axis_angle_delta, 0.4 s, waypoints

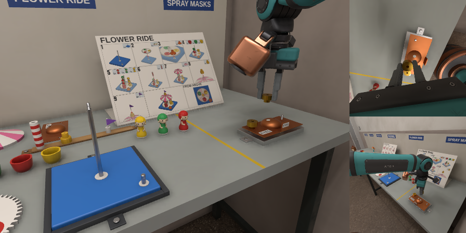R 751 -179 101, 1 0 -100, -87 -48 -1, 26. Camera 347 283 263, 85 -39 -36, -43 -90 -3

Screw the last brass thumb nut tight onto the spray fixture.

position: -0.8 -5.7 -2.5; rotation: -0.02 0.01 1.00 29.2; gripper: 0.0
